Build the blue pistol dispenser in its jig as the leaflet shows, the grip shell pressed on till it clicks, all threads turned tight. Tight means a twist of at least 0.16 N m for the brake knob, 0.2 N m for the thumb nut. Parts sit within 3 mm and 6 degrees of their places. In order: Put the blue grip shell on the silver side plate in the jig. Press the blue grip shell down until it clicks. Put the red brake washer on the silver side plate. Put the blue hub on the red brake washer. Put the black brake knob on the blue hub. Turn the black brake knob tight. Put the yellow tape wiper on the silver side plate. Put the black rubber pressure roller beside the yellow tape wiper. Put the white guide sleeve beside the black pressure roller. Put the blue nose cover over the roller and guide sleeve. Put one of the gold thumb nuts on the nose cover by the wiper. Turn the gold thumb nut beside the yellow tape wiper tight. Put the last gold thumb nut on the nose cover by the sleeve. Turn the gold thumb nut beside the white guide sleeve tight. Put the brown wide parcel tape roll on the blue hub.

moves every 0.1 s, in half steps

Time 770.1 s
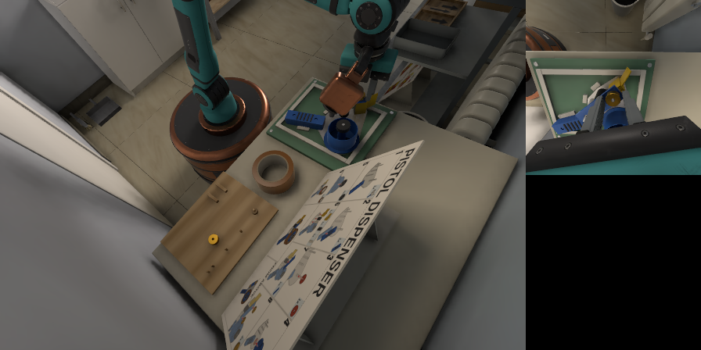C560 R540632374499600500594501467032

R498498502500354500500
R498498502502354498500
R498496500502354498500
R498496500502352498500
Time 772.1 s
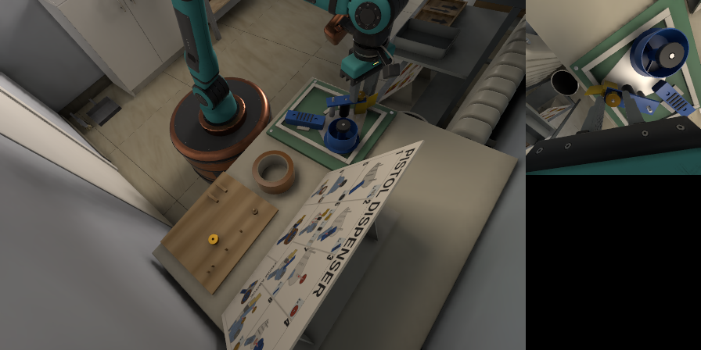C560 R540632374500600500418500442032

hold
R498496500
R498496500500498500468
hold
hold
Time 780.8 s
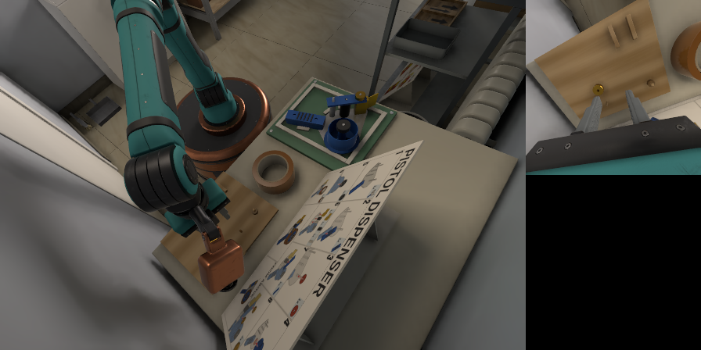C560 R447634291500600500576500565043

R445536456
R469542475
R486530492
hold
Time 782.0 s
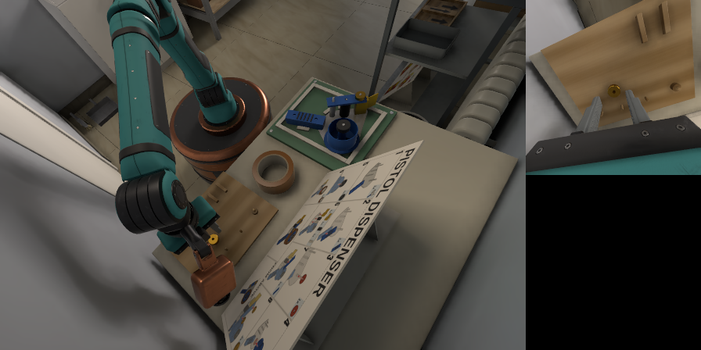C560 R442641287500600500573500569043

hold
R501508504
R501522506
R501532506
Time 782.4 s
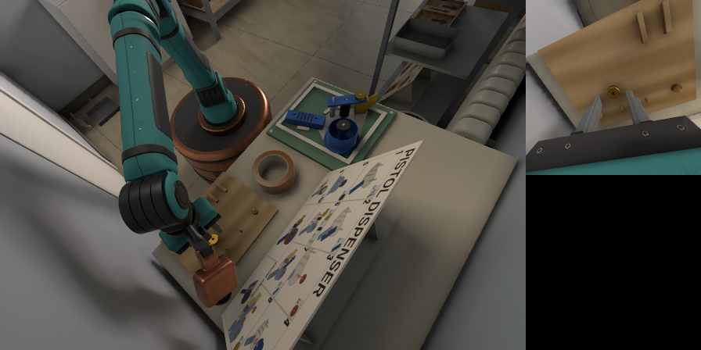C560 R442643287500600500573500569043

R501534504
R499528504
R498520502
R498510502
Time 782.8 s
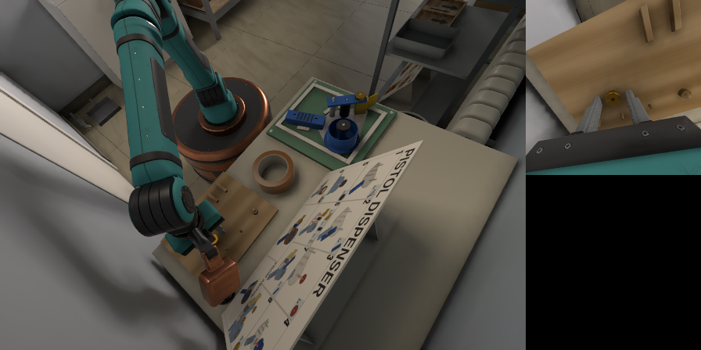C560 R442648287500600500573500569043

hold
hold
R501498504500500500460
R501496504500500500460
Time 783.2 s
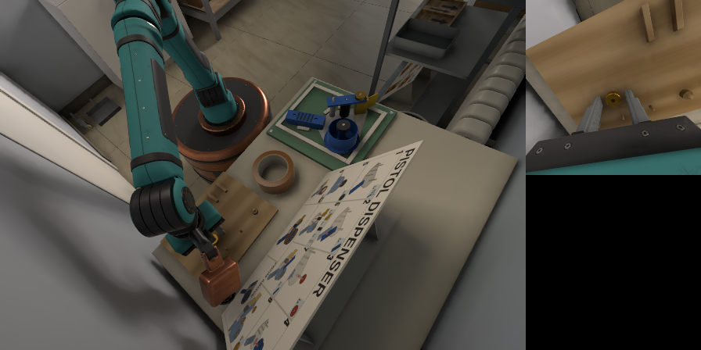C560 R442648287500600500573500569031

R501496504500500500460
R500496502500500500475
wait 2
R498476502
R501454504
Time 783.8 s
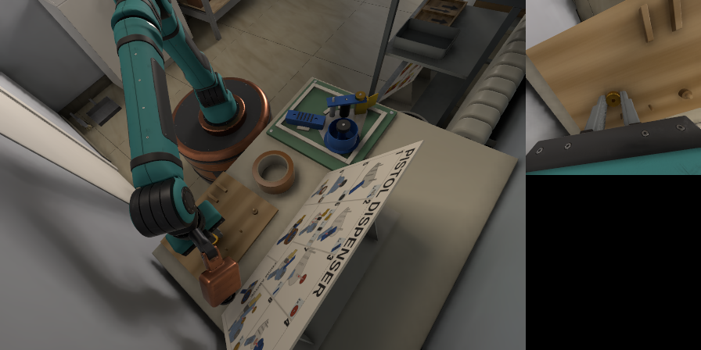C560 R442647287500600500573500569025

R511430514498498500500
R524420528498494500500
R549430554500484500500
R572446578500476500500
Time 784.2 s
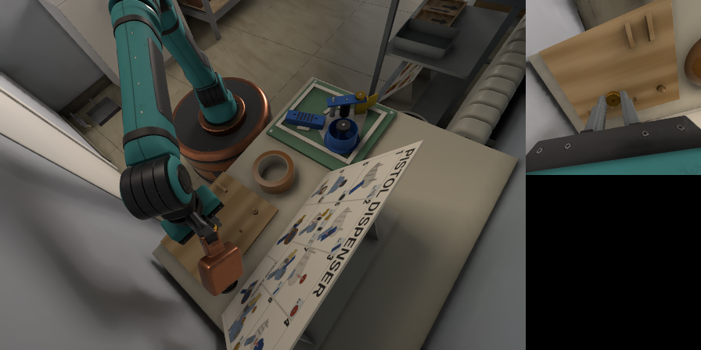C560 R447636292500600500569500572025

R590464597500468500500
R598470605500466500500
R600474609502464500500
R600476609502464500500
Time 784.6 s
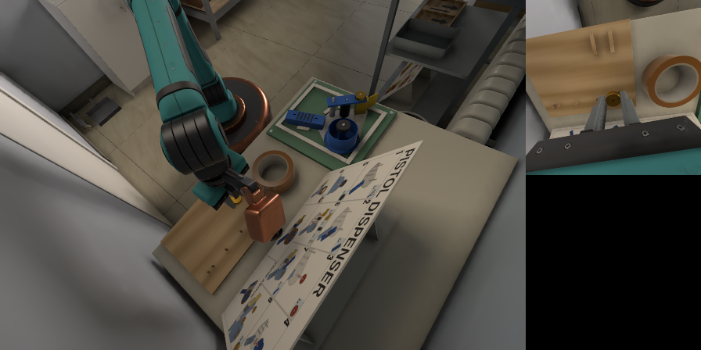C560 R462632309499600500554501584025

R600476609502464498500
R601476611500464498500
R603474611500464498500
R603476611502464500500
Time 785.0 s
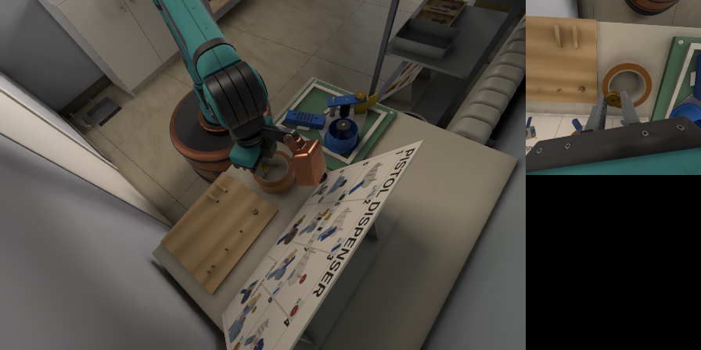C560 R478628326500600499536501593025

R603476611502464500500
R602478609502464500500
R602476609502466498500
R601474611502464498500
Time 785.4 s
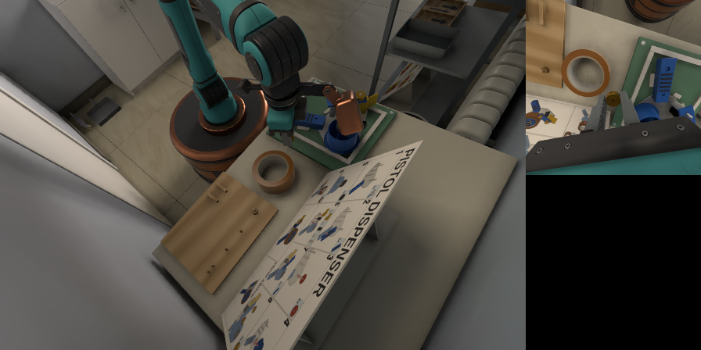C560 R495625344499600500517500599025

R601476611502464498500
R601476611500464500500
R602476609500464500500
R600478607500466500500
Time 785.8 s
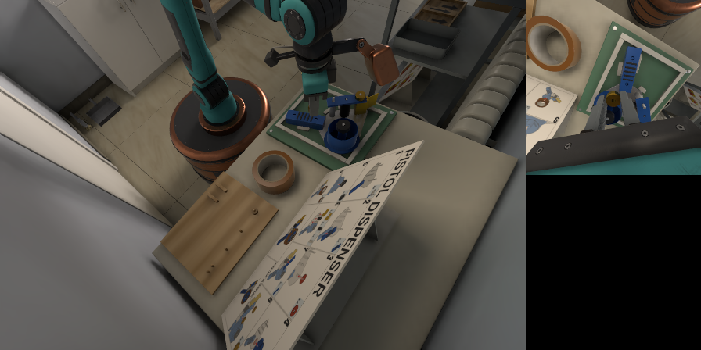C560 R511621361499600499496501600025

R590488595502470498500
R572498580502476498500
R549516554502484498500
R528530531
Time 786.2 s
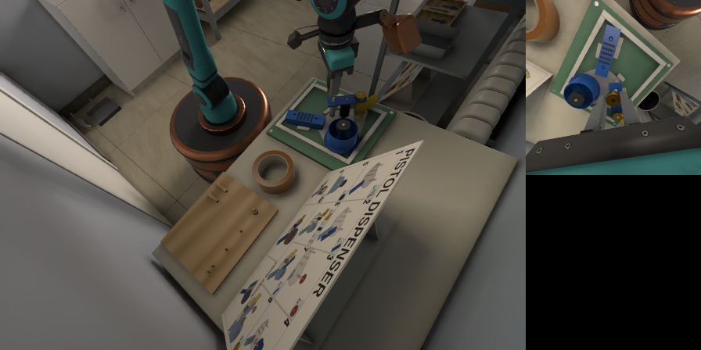C560 R522621374500600500483500599025

R513528514
hold
hold
R498498502500500500500
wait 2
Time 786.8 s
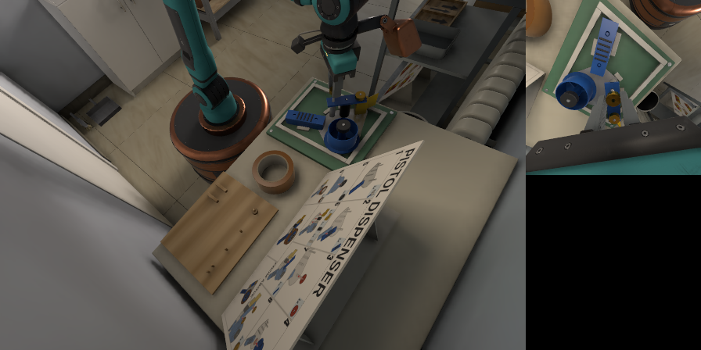C560 R523625375500600500482500598025

hold
R498498500
R498498498
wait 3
R498498502
R498502502
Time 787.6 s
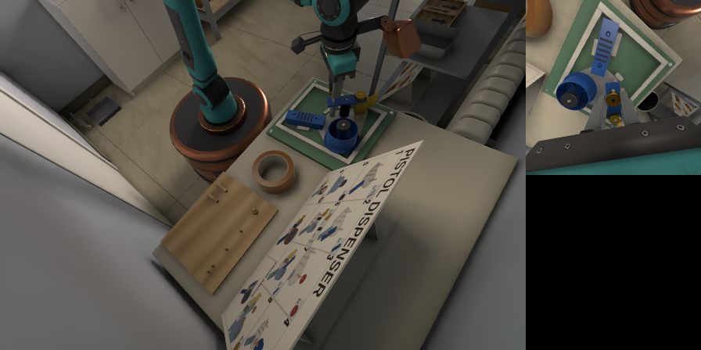C560 R523625374500600500482500598025

R498506502
R498510500
R498512500
R498512500
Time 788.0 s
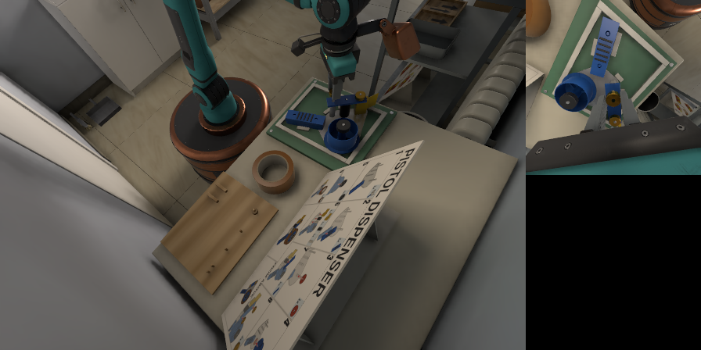C560 R523626374500600500482500598025

R498512500
R498512500
R498512500
R498512502
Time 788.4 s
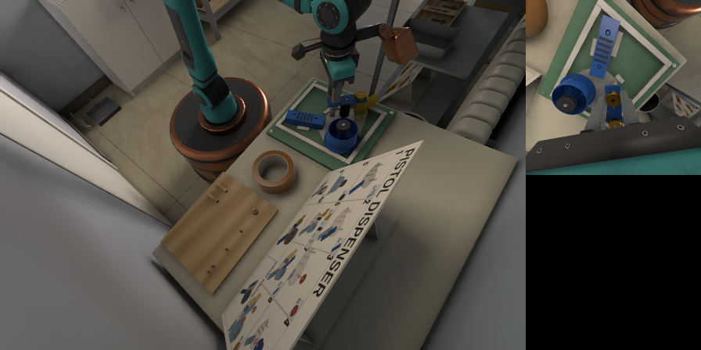C560 R523629374500600500482500598025

R498512502
R498512502
R498510500
R498506500
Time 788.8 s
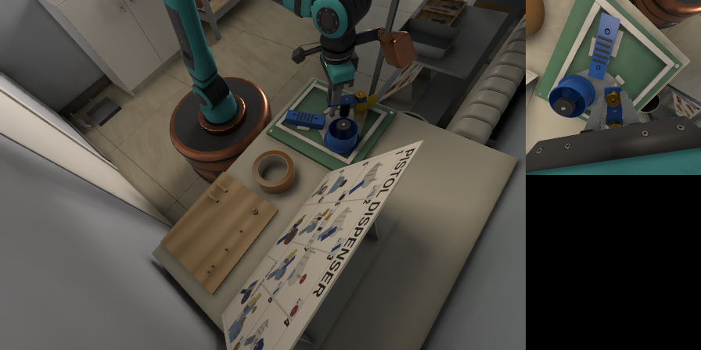C560 R523631374500600500483500598025

R498498500
hold
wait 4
R498498502500542500500
R498498502500584500500
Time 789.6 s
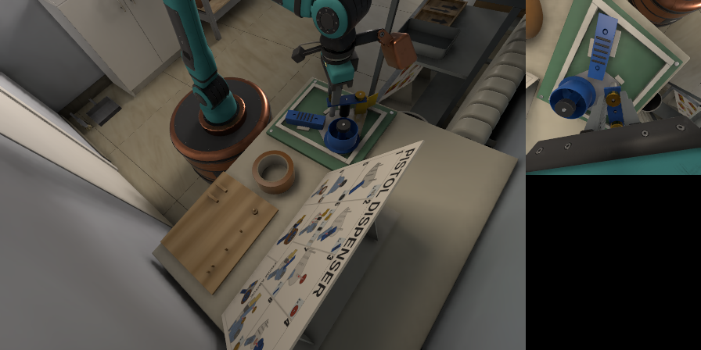C560 R523631374500600500492500600025

R498500502500618500500
R498500500500630500500
R498500500500632500500
R498500500500634500500
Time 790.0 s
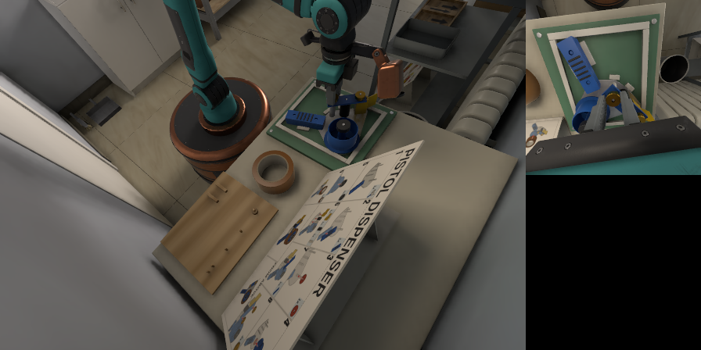C560 R523631374500600500560500580025

R498500500500632500500
R498500500500634500500
R498500500500634500500
R498500500500634502500
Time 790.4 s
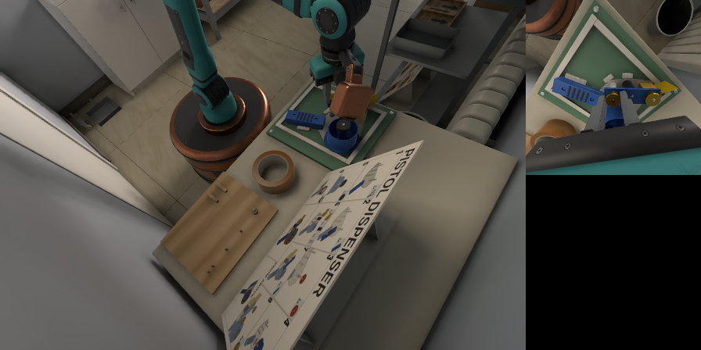C560 R523631374500600500599500517025

R498500500500634502500
R498500500500632502500
R498500500498634502500
R498500500500634502500
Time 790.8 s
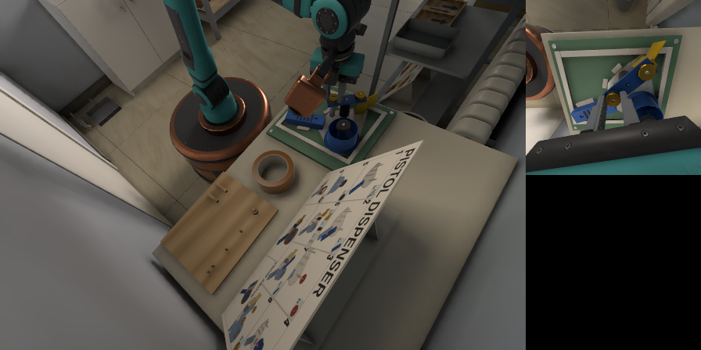C560 R523631374500600500584500445025

R498500500500634502500
R498500500500632502500
R498500502500632502500
R498500502500634502500
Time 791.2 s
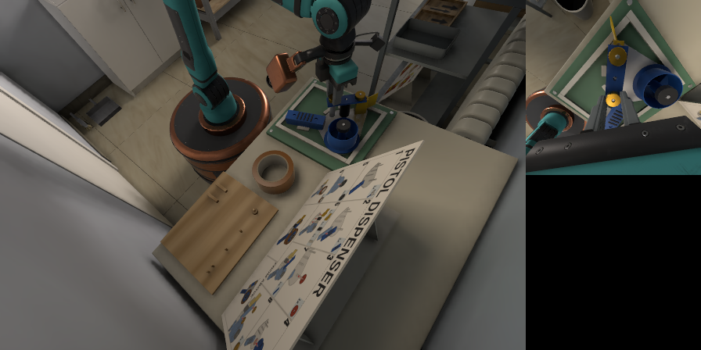C560 R523631374500600500524500403025

R498500502500634500500
R498500500500628500500
R498500500500592500500
hold
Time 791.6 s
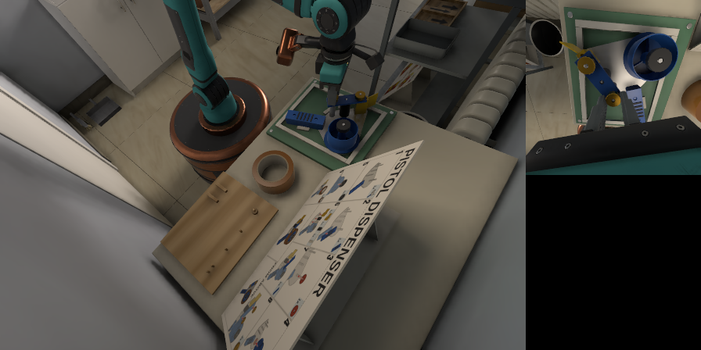C560 R523631374500600500460500408025

R498500500500518500500
hold
hold
hold
R498500502500498500510
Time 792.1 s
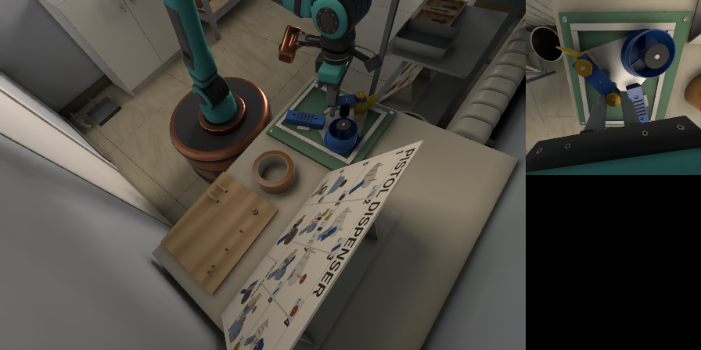C560 R523631374500600500456500410025

R498500502500498500508
hold
R498498500500500500500
R498496500500476500500
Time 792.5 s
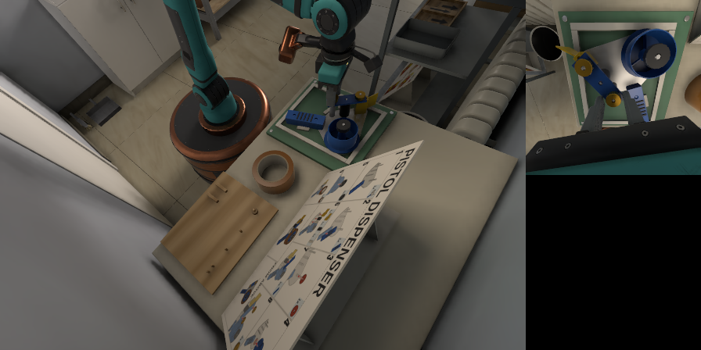C560 R523631374500600500456500410033

R500496500500432500500
R500496502500388500500
R498498502500364500500
R498498502500354500500
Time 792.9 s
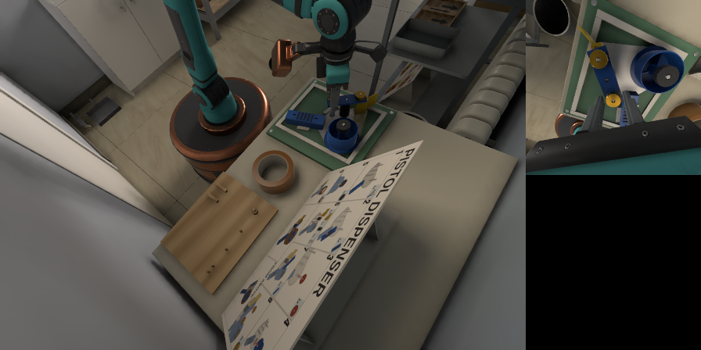C560 R523631374500600500504500400033

R498498502500354500500
R498498500500352500500
R498498500500352500500
R498496500500352498500
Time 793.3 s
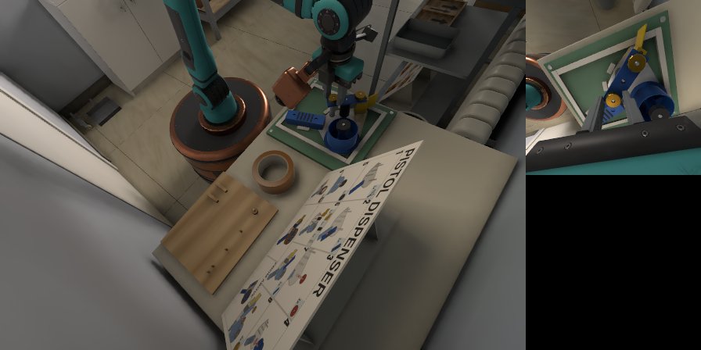C560 R523631374499600500576501435033

R498496502500354498500
R498496502500354498500
R498498502500354498500
R498498500500352498500
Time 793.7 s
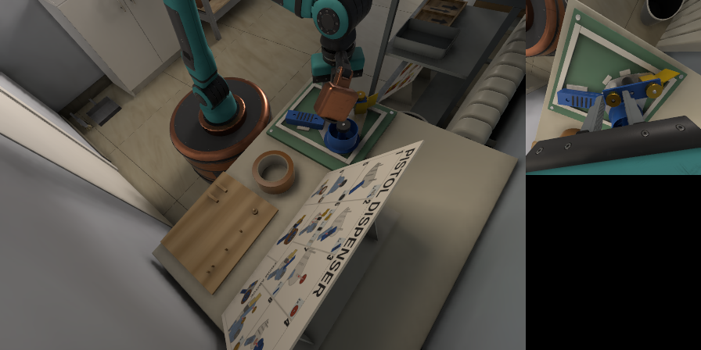C560 R523631374500600500599500512033

R498498500500352498500
R498496500500352500500
R498496502500354500500
R500496502502354500500
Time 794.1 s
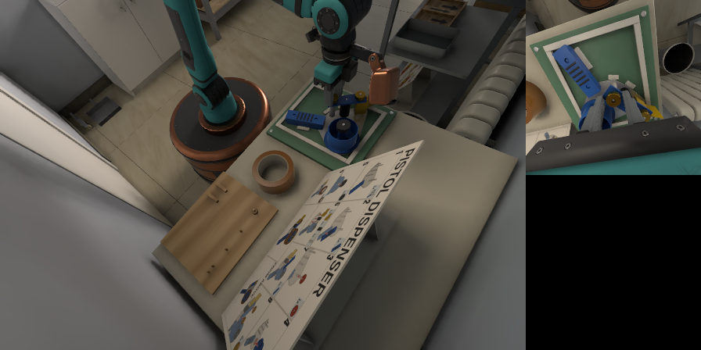C560 R523631374499600500558501582033

R498498502502354500500
R498498500502352498500
R498498500502352498500
R498496500502352498500
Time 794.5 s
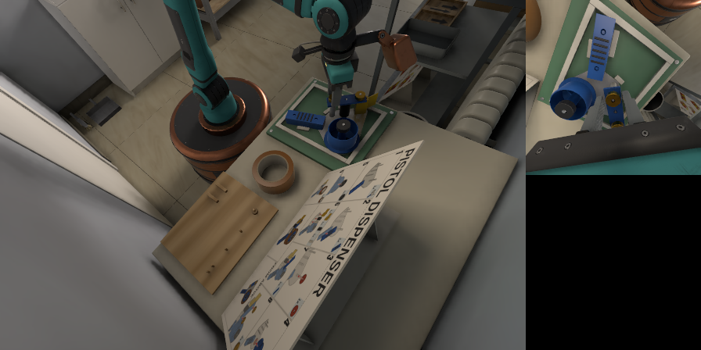C560 R523631374500600500478500598033

R498498500502354500500
R498498500500354500500
R500498500500354500500
R500498502500352500500
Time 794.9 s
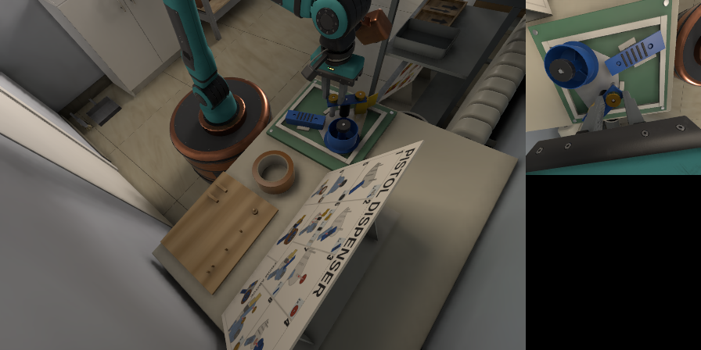C560 R523631374500600500414500550033

R498496502502352500500
R498498502500352502500
R498496500500354502500
R498498500500378500500
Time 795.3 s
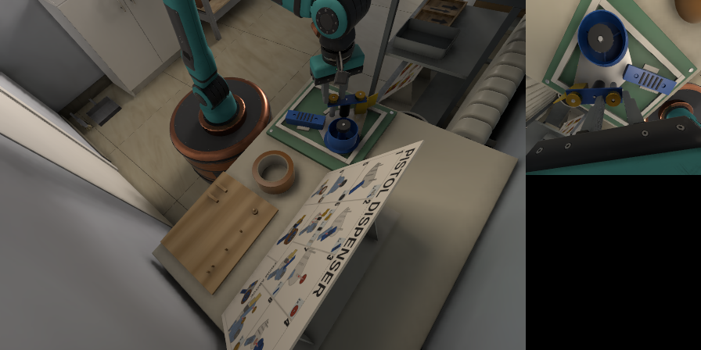C560 R523631374500600500405500470033

R500498500500422500500
R498498502
hold
R498498502500498502467
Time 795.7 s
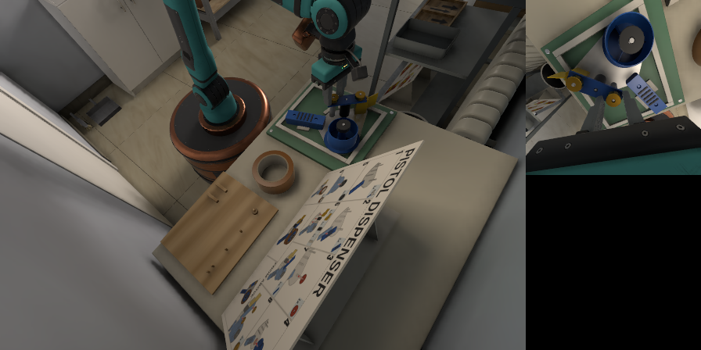C560 R523631374500600500420500439033

hold
hold
hold
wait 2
R498498500500546500500
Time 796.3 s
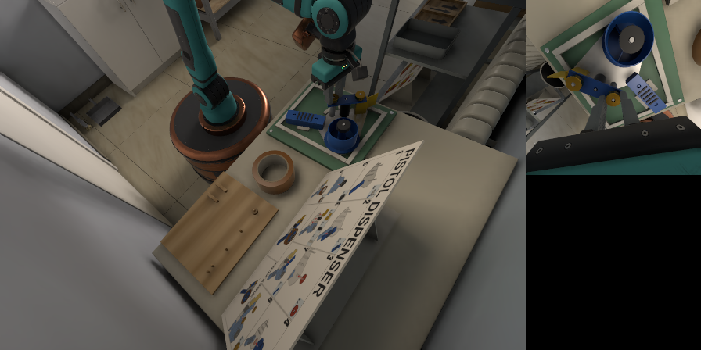C560 R523631374500600500421500439025

R498498500500594500500
R498498500498632500500
R498498500498644500500
R498498500498646500500
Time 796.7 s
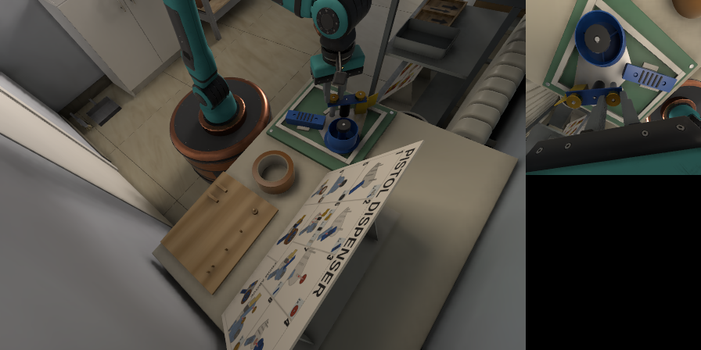C560 R523631374500600500400500494025

R498498500500646500500
R498498500500646500500
R498498500500646500500
R498498502500648500500
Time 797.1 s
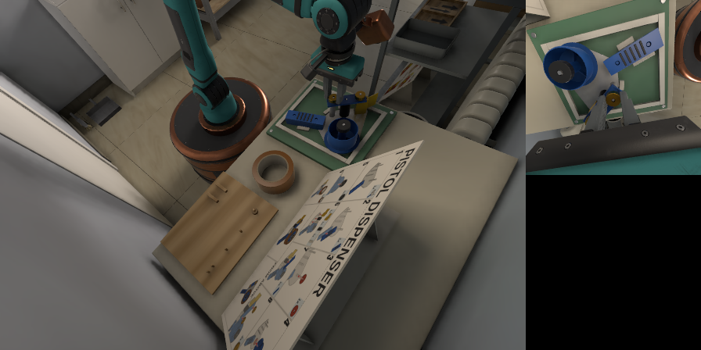C560 R523631374500600500428500570025

R498498502500648500500
R498498502500648500500
R498498502500648500500
R498498502500648502500
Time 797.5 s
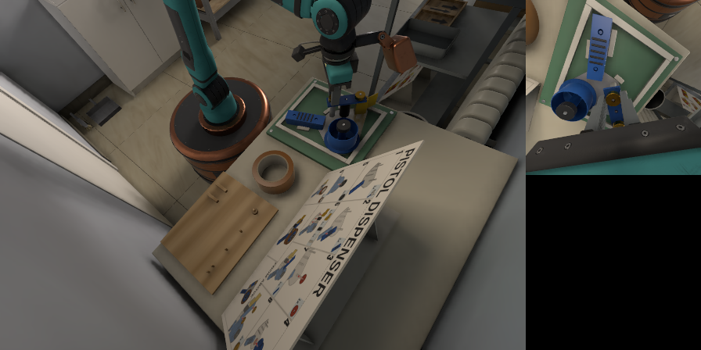C560 R523631374500600500503500600025

R498498502500646502500
R498498502500646502500
R498498502498646500500
R498498502498648500500
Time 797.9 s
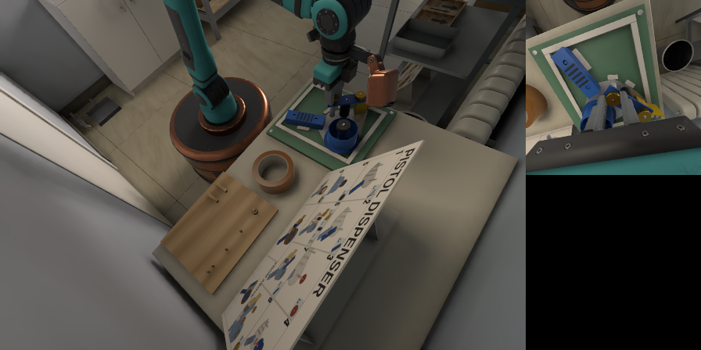C560 R523631374500600500576499565025

R498498502498648502500
R498498500500648502500
R498498502500648502500
R498498502500648502500
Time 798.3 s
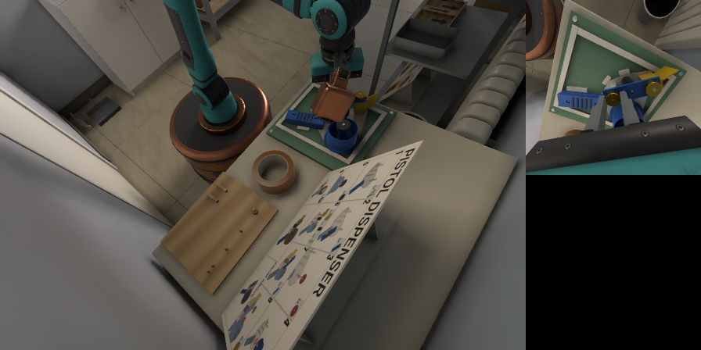C560 R523631374501600500599499488025

R498498502500646502500
R498498502500646502500
R500498502500646502500
R500498502500648502500
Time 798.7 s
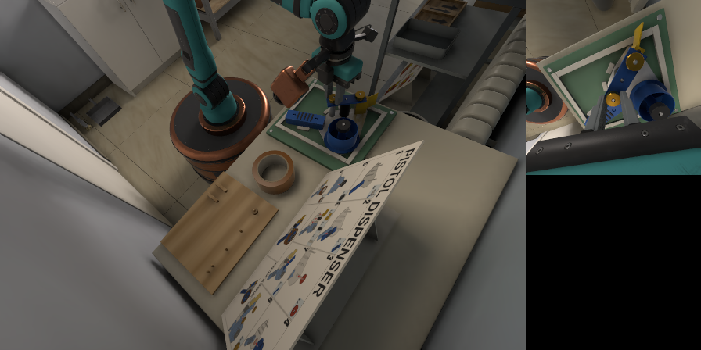C560 R523631374500600500558499419025

R500498502500648502500
R500498502500648500500
R498498500500640500500
R498498500500602500500
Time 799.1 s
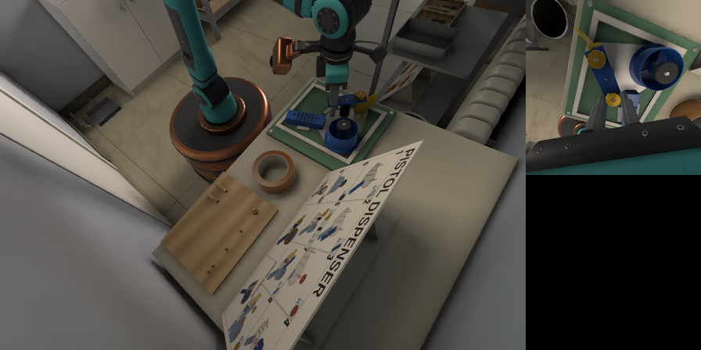C560 R523631374500600500479500402024

hold
hold
hold
hold
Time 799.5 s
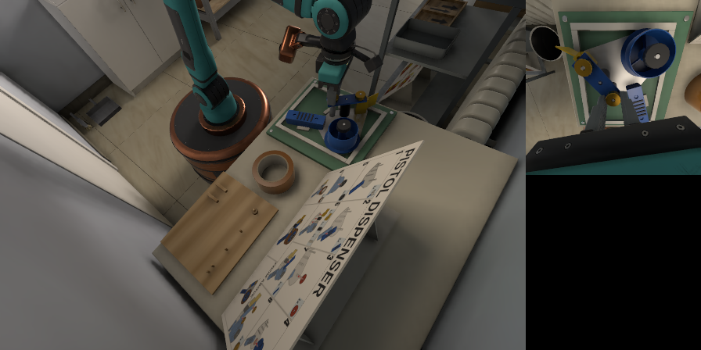C560 R523631374500600500456500410025

hold
R498498500500500500510
R498498500500500500508
hold
hold
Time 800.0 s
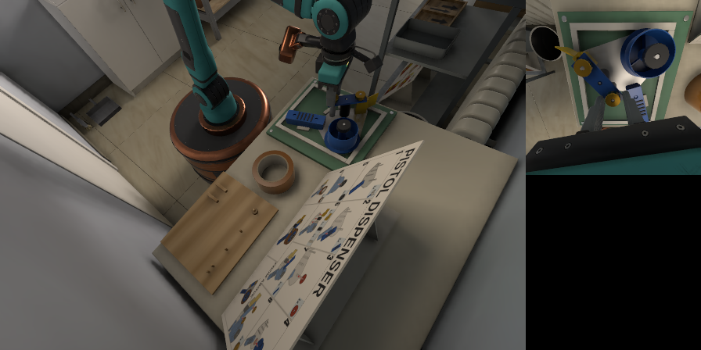C560 R523631374500600500456500410033

R498498502500476500500
R500498502500432500500
R500498502500390500500
R500498502500364500500
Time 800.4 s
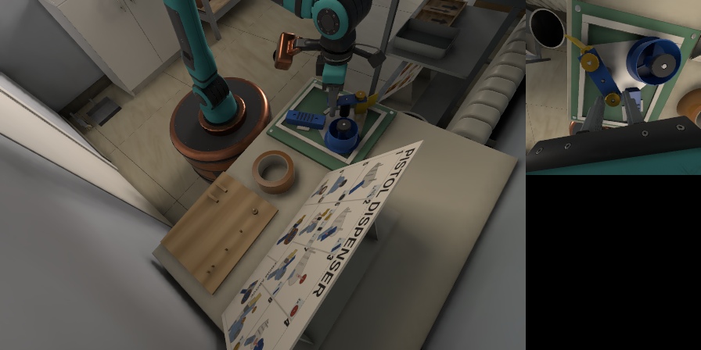C560 R523631374500600500483500401033

R498498502500356500500
R498498502500352500500
R498496500500352498500
R498496500500352498500
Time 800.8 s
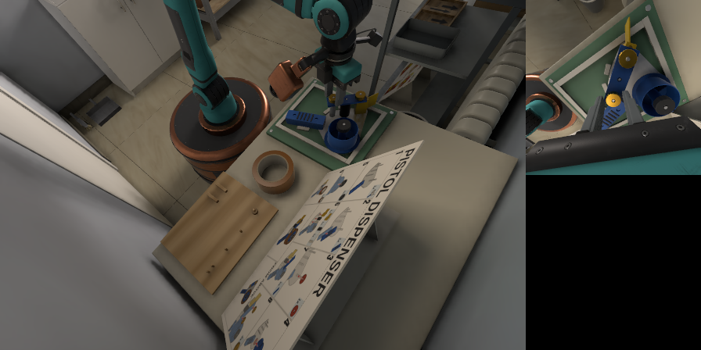C560 R523632374500600500561500421033

R498496500500354498500
R498498502500354500500
R498498502500354500500
R498498502500352500500
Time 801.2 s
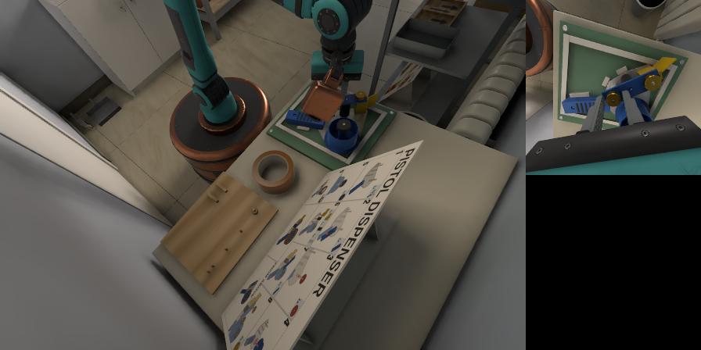C560 R523631374499600500600501491033

R498498500500352498500
R498498500500352498500
R498498500502354498500
R498498502502354500500
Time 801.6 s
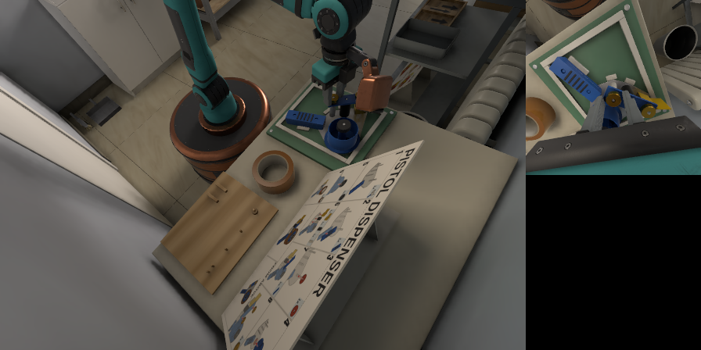C560 R523631374500600500574500568033

R498498502502354500500
R498498502500352498500
R498496500500352498500
R498496500502352498500
